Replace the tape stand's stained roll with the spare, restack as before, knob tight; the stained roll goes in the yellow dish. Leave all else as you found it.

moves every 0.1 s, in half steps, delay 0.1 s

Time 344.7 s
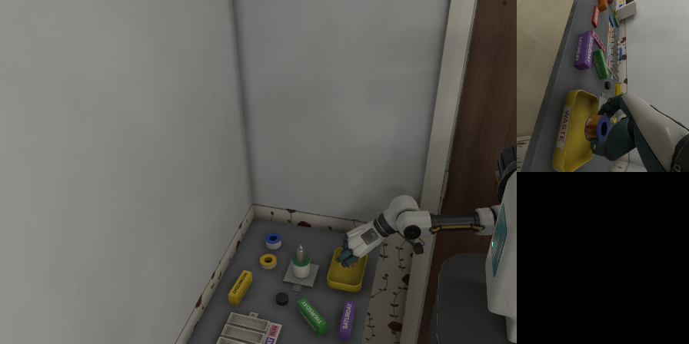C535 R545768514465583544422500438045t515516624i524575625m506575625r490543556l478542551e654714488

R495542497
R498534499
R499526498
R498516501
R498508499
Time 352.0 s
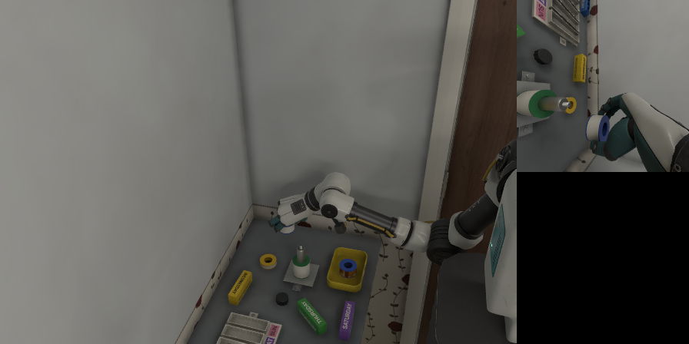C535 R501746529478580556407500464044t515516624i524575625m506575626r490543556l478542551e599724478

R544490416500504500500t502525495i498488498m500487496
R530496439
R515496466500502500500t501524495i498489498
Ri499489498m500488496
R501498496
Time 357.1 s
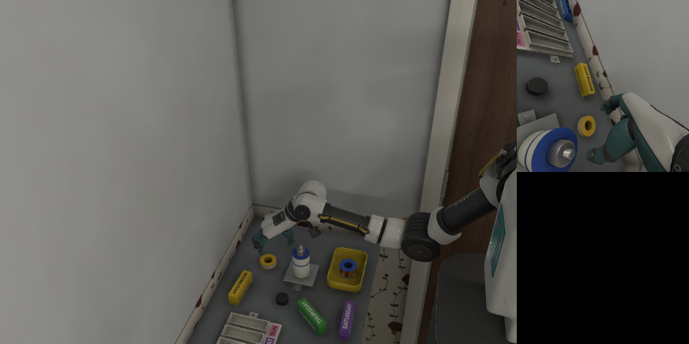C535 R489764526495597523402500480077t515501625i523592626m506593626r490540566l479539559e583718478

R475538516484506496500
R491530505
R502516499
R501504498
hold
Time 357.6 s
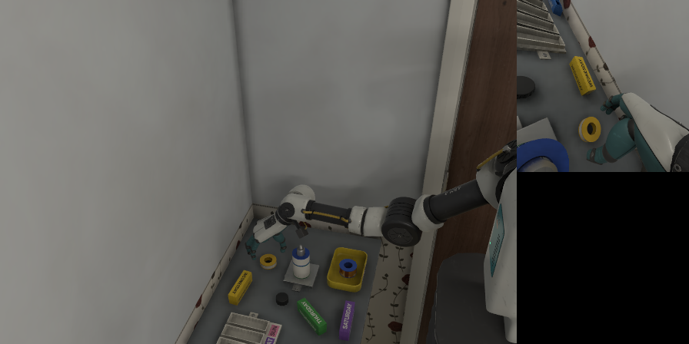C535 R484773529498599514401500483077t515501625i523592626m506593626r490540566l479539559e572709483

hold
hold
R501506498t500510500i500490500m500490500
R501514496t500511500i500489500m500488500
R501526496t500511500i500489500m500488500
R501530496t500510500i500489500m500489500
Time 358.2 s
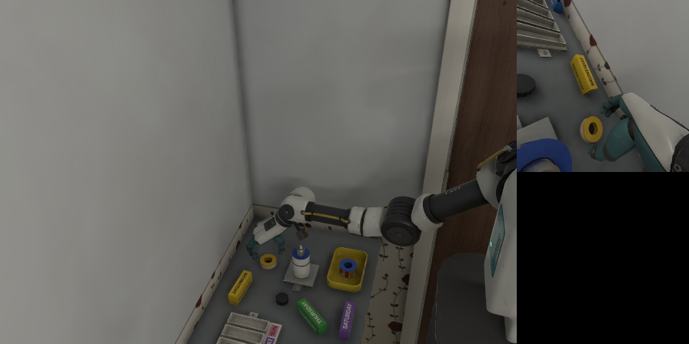C535 R484775529498599514401500483058t515510625i523583626m506583626r490540566l479539559e571708483

R501530498t500509500i500495500m500495500
R501522498t500502500i500495500m500495500
R503514497t501504499i500496499m500497499
R505510494500498500500t501507499i500494499m500495499r500500499l500500499
R501500498t502511499m500495499r500500497l500501498
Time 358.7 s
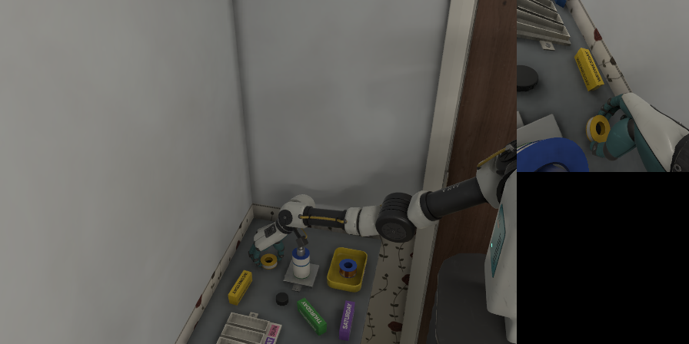C535 R484781529498599514401500483046t514514624i524575625m506576625r490540566l479539559e568705483

R503498497500498500500t502512499i499495500m500495499
R503498497500498500500t502514498i499494499m500494498r500500497l501501498
R503498497500496500500t501514498i499493499m500493498r500501498l501500498
Rt501515498i499492499
Rt501516498r500501499
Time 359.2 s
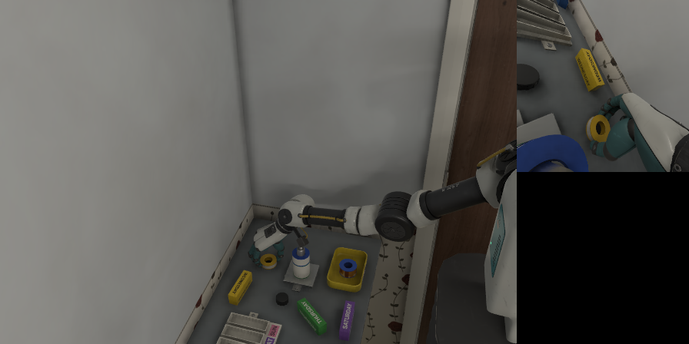C535 R484781529497599514402500481045t515515624i524575625m506575625r490541562l479540556e568705484

Rt501517497i499491498m500492498l500500499
Rt501519497m500491498r500500499
hold
R503492497t502521496i499490498m500490497r500500499l500500499
R503480497
R505462496t502523496i499488498m500489497r500501499
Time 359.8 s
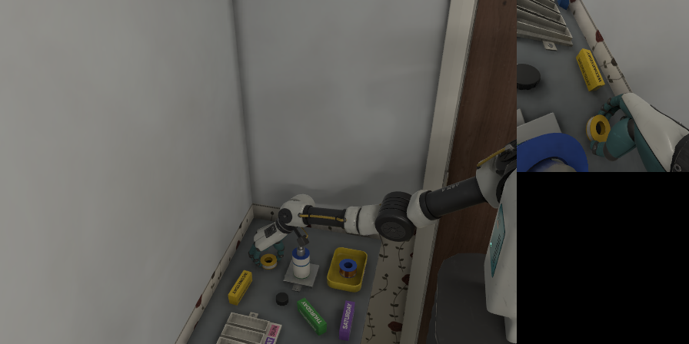C535 R484781529497599514402500481044t515515624i524575625m506575625r490541560l479540555e568705484

R510440493500498500500t502524495i498488498l500501499
R525428484500496500500
R538418474500494500500t502526495i498487498m500488497r499500499
R552416466500492500500t502527494i498486497m500487496r499500498l500500499
R558410462500490500500t502528493i498485497m500486496
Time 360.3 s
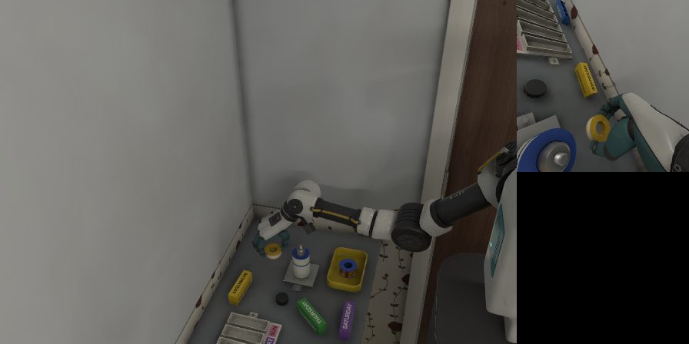C535 R489766526497599514402500478044t515516624i524575625m506575625r490542559l478541554e578713483

R560408461500490500500t503530493l500500499
R560408461499490498500i498484497m499485496r500501499l501501499
R560416461499490498500r500501498l501501499
R556442463498490499500t502527494i498486497m500487496l500501499
R547472469498490499500t502525495i499488498m500489497l500500499
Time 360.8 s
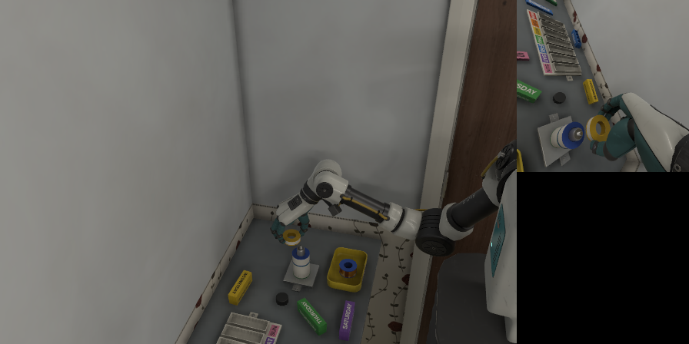C535 R504745517495599515405500470044t515515624i524574626m505574625r490543557l478542552e594720484

R528502481t502522496i499489498m500490497
R510514493t501521496m500491497
R499514496t501520497i499490498
Rt501519497
Rt501521496
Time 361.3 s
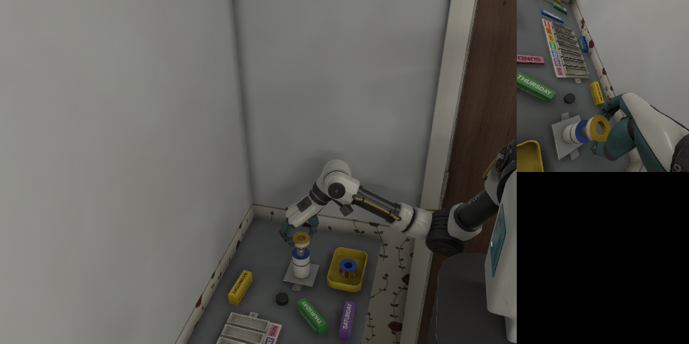C535 R509746514496599513406500467044t515515624i524574626m506574625r490543556l478542551e600722485

Rt502523496i498489498m500490498
Rt502525495m500490497
Ri498488498m500489497
hold
hold
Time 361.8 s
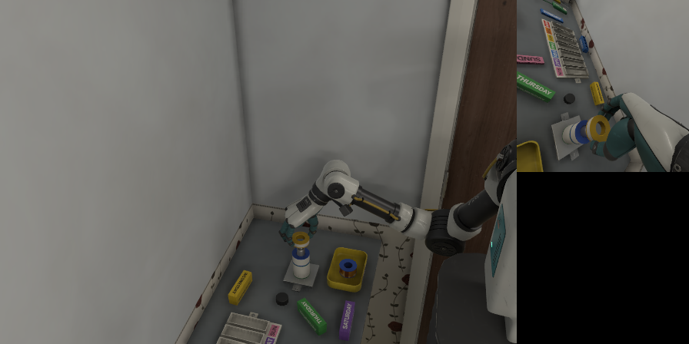C535 R509746514496599513406500467044t515515624i524575626m506575625r490543556l478542551e600722485

R501508498
R502518499
R501528498
R501528498
R501528498
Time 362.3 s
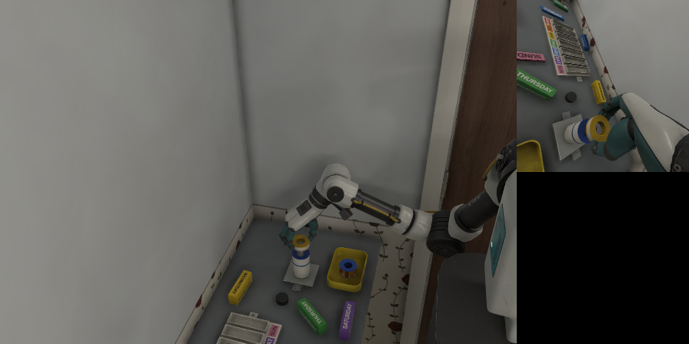C535 R509750514496599513406500467044t515515624i524575626m506574625r490543556l478542551e601722484

R501524498t502523495m500490497
R499524498
R499522498
hold
R501502498
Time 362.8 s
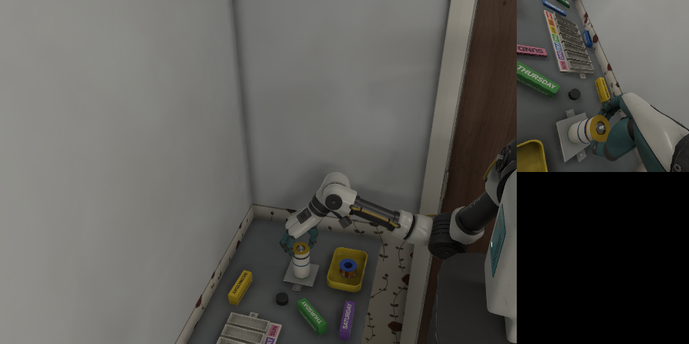C535 R509757515496599513406500467044t515515624i524575626m506575625r490543556l478542551e601723483

hold
hold
Rt501512499i499494499m500495499
R501498498500498500500t500499500i500499500m500499500
Rt500498500i500502500m500502500
R501494498500498500500t500497500i500504500m500504500
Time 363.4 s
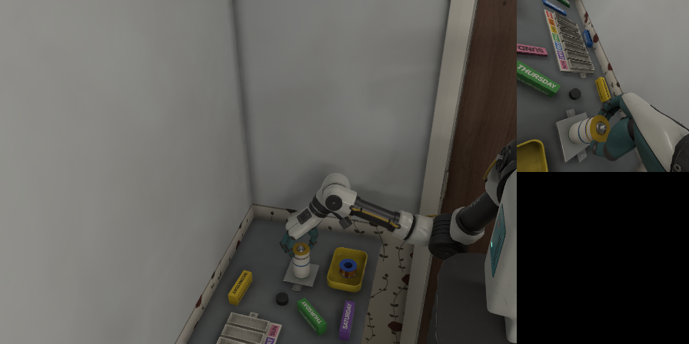C535 R509757514496599513406500466046t515514624i523575626m506575626r490543556l478542551e602723482

R499486498t500491500i500512500m500511500r500499502l500499501
R499470498m500511500r500499504l500500503
R498448494500498500500t500496500i500507500m500507500l501498505
R494436487500496500500t500501500i500501500r500499506l500499503
R478450467496492499500r500499505l501498504
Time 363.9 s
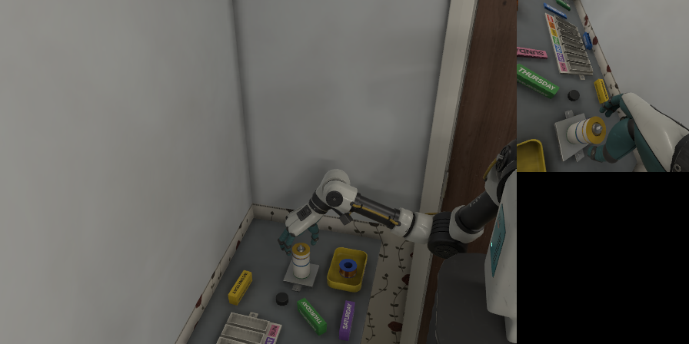C535 R509753514495599513406500465067t515505624i524587626m506587626r490542560l478541554e601723484

R462482442491486497500r500499505
R451520427488482493500r500500502l501499503
R448544422488480493500r500500501
R451564427490482495500r500500501
R458574437491484497500
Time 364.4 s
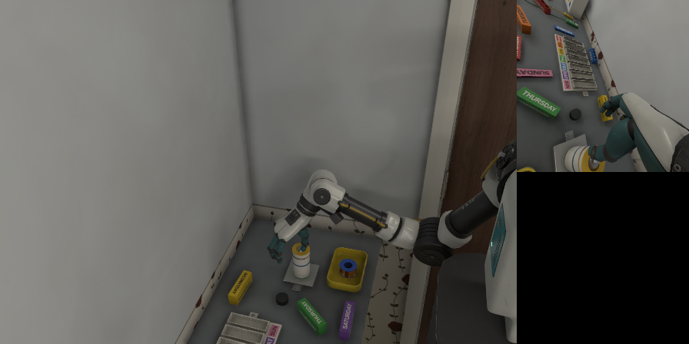C535 R500751501498600505411500455065t515507624i524587626m506587626r490540565l479539559e589722476

R472580456493490498500
R483578472496494499500
R494564485
R498540492
R501516498
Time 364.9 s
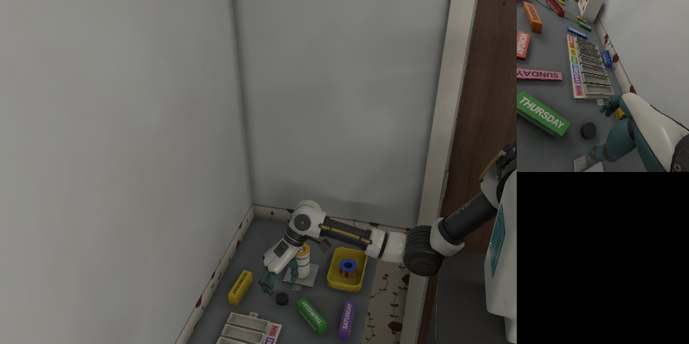C535 R494770491500600500415500447064t515507624i524587626m506587626r490540566l479539559e582721469

hold
hold
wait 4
R502496499
hold
hold
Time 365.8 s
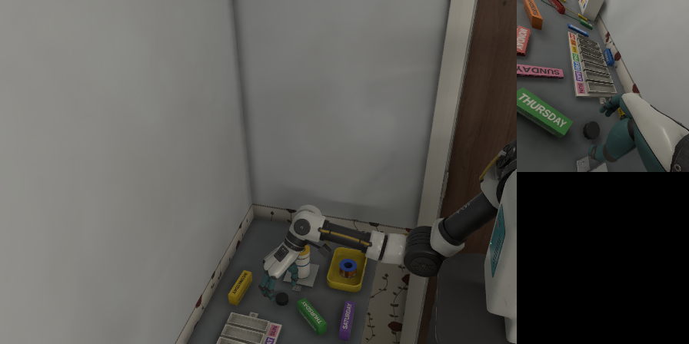C535 R494773491500600500415500447064t515507624i524587626m506587626r490540566l479539559e582721469

hold
R501506498t500512500i500490500m501488500
R501516496
R501528496t500511500i500490500m500488500
R501532496t500510500i500487500m500487500
R501530498t500510500i500487500m500492500
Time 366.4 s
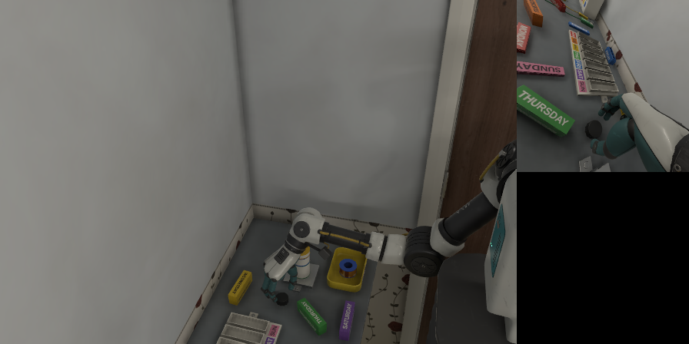C535 R494776491500600500415500447043t515518625i524577626m507575626r490540566l479539559e582721469

R501524498t500509499i500492499m500494499
R502514499500498500500t501505498i500496498m500496498
Rt502520494i498489496m499490496r500500497l500501498
Rt504533488i497483495m499484494l501500497
R503500497502498499500t504537486i497481494m499482493r500500497l501501497
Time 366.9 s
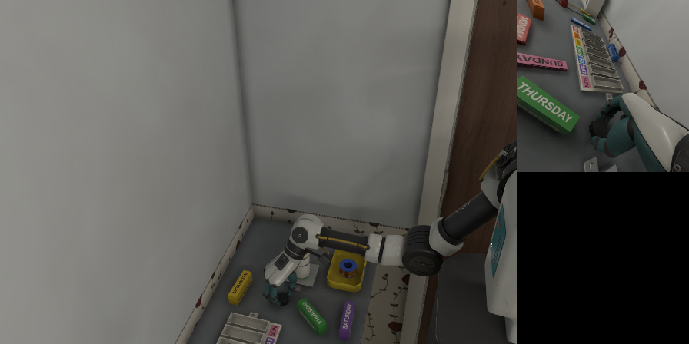C535 R494781491499600500415500447029t515523624i524567625m506567625r490540566l479539559e581720469

R503500497502496499500r500500497l501501497
Ri498481494r500500497
Rr500500497l500500498
Rr500500497l500500498
hold
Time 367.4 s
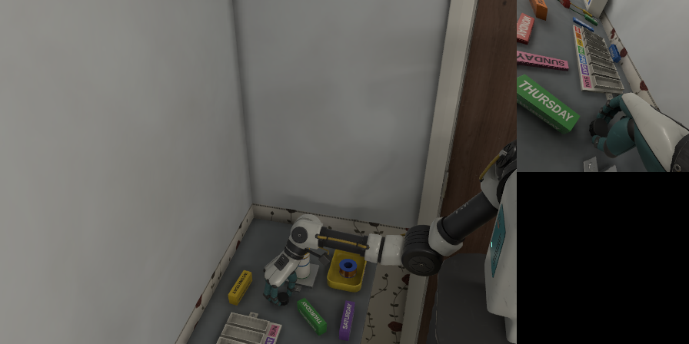C535 R494781491499600501416500445027t515524624i525566625m506566625r490540561l479540554e581720469

Rt503534487i497483494m500484493r500501497l500501498
Rt503533488i497483495m500485494
R503494497t503531489i497484495
R503482497r500501499l500501499
R504460499m500486494
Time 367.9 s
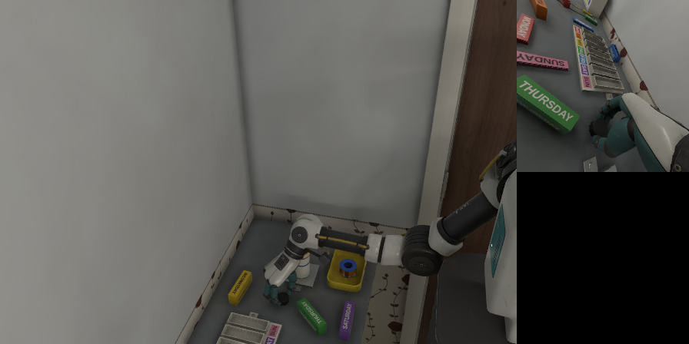C535 R494781491500600501416500445027t515524624i525567625m506566625r490541557l478541552e581720469

R506432505500498500500
R512410513500494500500t503530490i497484495m499486495r499501499
R520398525500488500500
R528398538500484500500
R535402554499478498500
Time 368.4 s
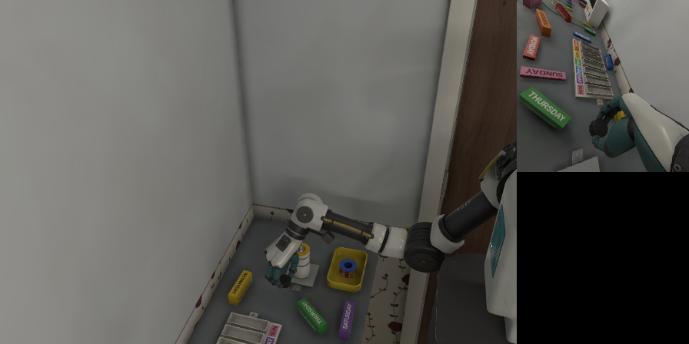C535 R496763495499600501419500441027t515524624i524567625m506566625r490543556l478542551e583720472

R541410561499474498500t503529490
R547416565499472498500
R546434564500474500500
R543460560500476500500
R531490543498482501500
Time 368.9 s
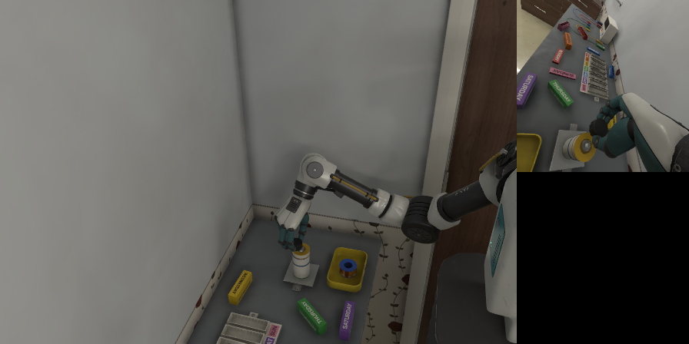C535 R506744510500600501434501425027t515524624i524567625m506566625r489543556l478542551e586714490

R516512520
R506518505499498498500
hold
R501500496
hold
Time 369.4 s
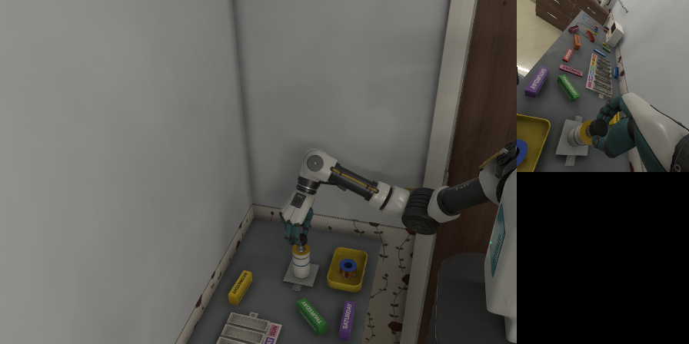C535 R509746515500600500438500422027t515524624i524567625m506566625r489543556l478542551e588711495

hold
hold
R499504498
R499510498t502530489
R499516498
R500514500
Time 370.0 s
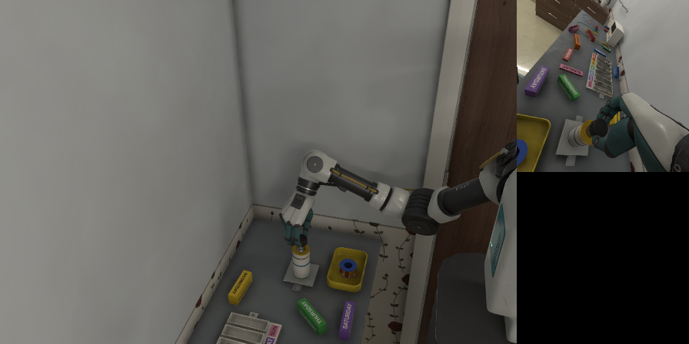C535 R509747515500600500438500422027t515524624i524567625m506566625r489543556l478542551e587711494

R500514500
R499512498
R501512498
R501510498
hold
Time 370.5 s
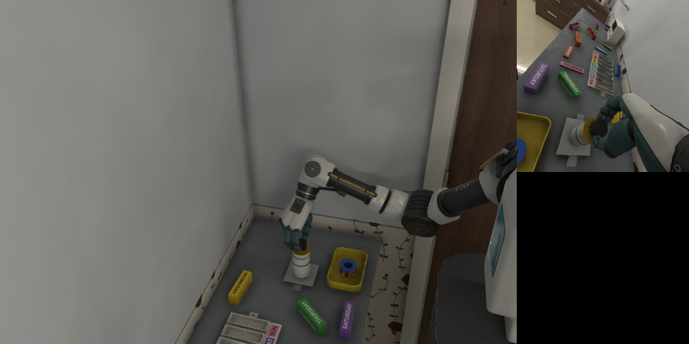C535 R509752515500600500438500422027t514524624i524567625m506567625r489543556l478542551e587712494

hold
R502500499500514500500
R504500501500534500500
R504500501502566499500
R504500499502592499500
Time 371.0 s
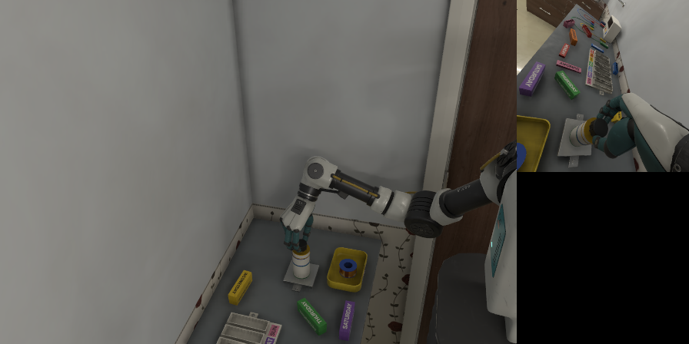C535 R509752515500600500431500428027t514524624i524567625m505566625r489543556l478542551e590713494

R504500499502608499500
R504500499500612500500
R504500499500612500500
R502500499502610499500
R501500498502612499500
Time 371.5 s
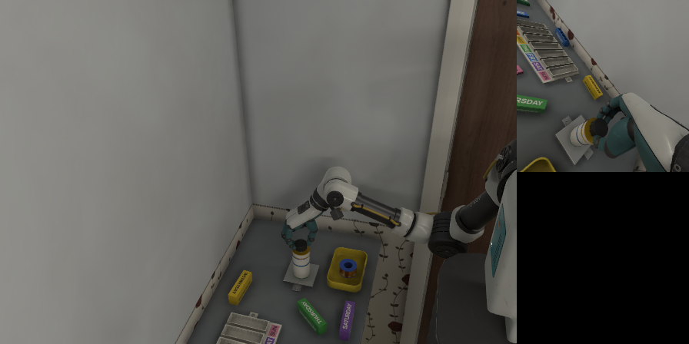C535 R509752515500600500400500503027t514525624i524567625m505567625r489543556l478542551e602724482

R501500498502614499500
R501500498500614500500
R501500498499614498500
R501500498499612498500
R501500498501612498500
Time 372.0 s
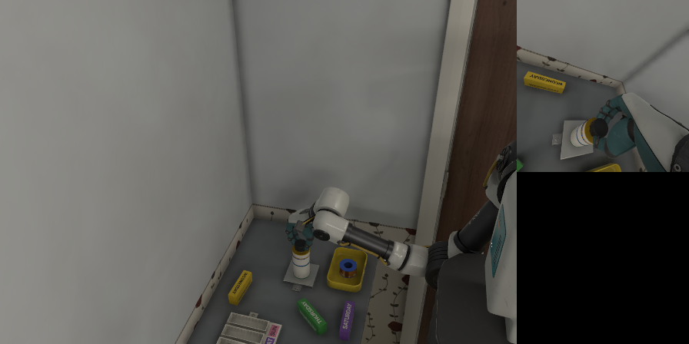C535 R509752515499600500442500582027t514524624i524567625m505566625r489543556l478542551e592727460

R501500498501612498500
R501500498500614500500
R501500498500614500500t505530490i497483495m500485494
R501498498500608500500
R501492498499586498500
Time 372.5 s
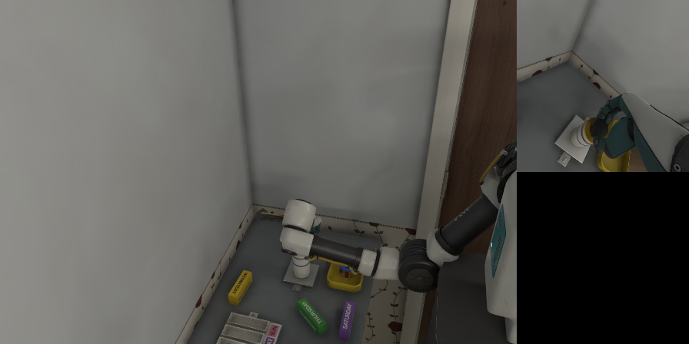C535 R509752515499600501531500595027t513524624i524566625m505566625r489543556l478542551e573718457

R501488498500560500500
R501488498500532500500
hold
Rt504529490i498484495m500486494
hold
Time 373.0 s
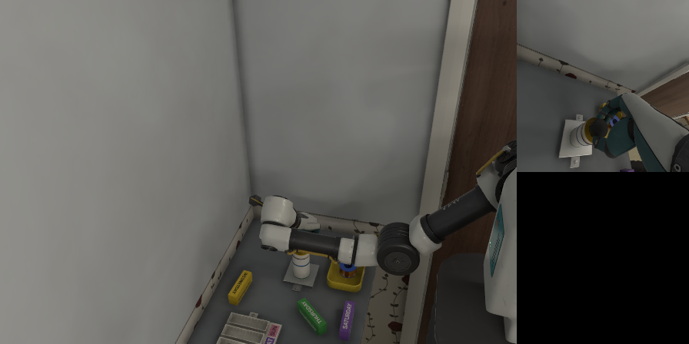C535 R509752515500600501570499572027t514524624i523567626m506566625r489543556l478542551e564710461

hold
R500494500500498500500t502515497i499492498m500493498
R500498500500496500500t499500500i499500500m500499500
R499500498501490502500t500498500i500502500m500502500
R501504498499480502500t500497500i500504500m500504500
R501506498498444501500t501494500i500509500m500508500r500499502l500499501
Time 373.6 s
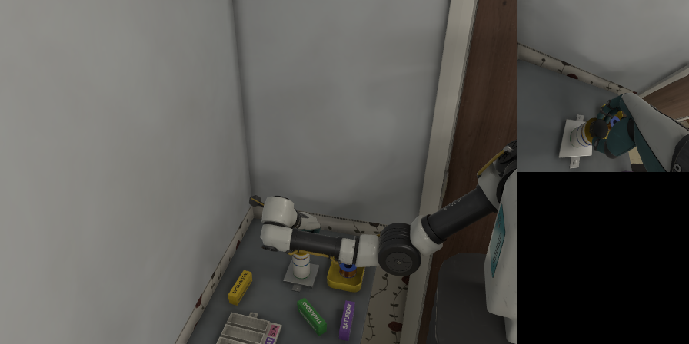C535 R509752515500600501566499575032t514521624i524568626m506568626r489543556l478542551e564710461

R501504498499408498500m500508500r501497503l501497503
R503500495502384499500t501498500i500504500m501505500r500498506l501498505
R503496495502380499500m501501500r500499504
R503496497500378500500t500502500r500500503l500500502
R502498499500378500500r500500502l500500502
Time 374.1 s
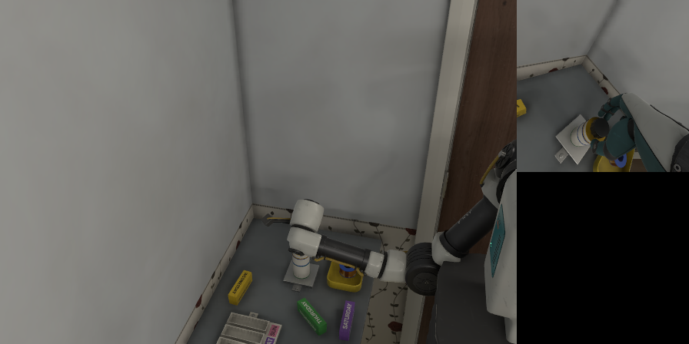C535 R509753515500600500492500600044t515517624i524576626m506576626r490540562l479539556e580722455

R502498499500378500500t500501500r500500502
R501498498502378499500r500500502
R499498498500380500500r500500502l501500502
R499498498500380500500r500500502
R499496498498384501500
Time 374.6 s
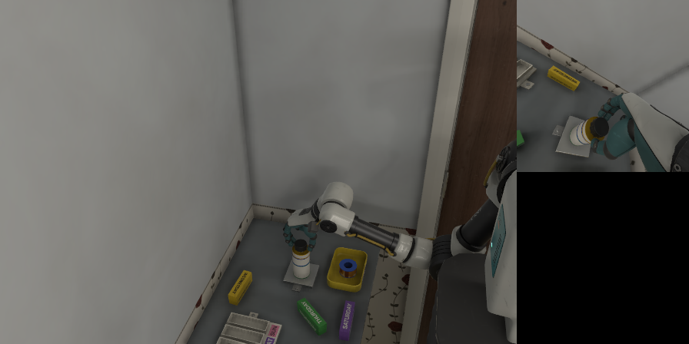C535 R509753515500600501411500545042t515518624i524576626m507575626r490540565l479539558e597727467

R501498498498384499500r500500501l500500501
R501498498498382499500
R501498498498380499500
R501496498498378499500
R499494498498380499500
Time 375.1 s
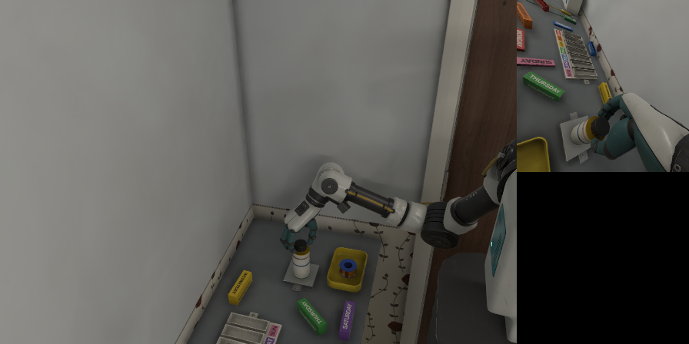C535 R509753515500600501413501450042t515518624i524576626m507575626r490540566l479539559e598719489

R499494498498412501500
R501494496
R505496496498490499500
hold
hold
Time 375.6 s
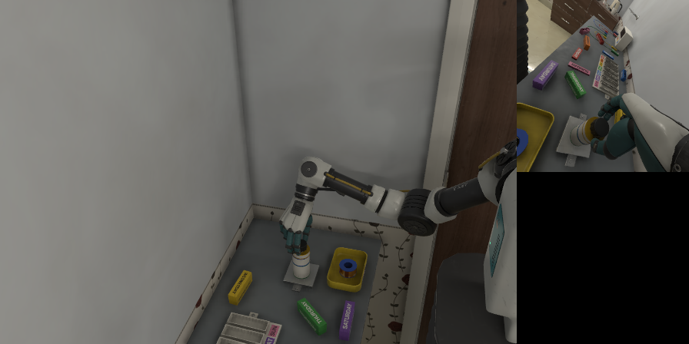C535 R509753515500600500447500415042t515518624i524576626m507575626r490540566l479539559e585711494

hold
R499498498502502499500t500509500i500489500m500490500
Rt500505499i500496499m500497499
R501496498500502500500t501517497i499491498m499492497r500500498l500500498
R501496498500504500500t500503500i500495499m500497499r500501500l501500500
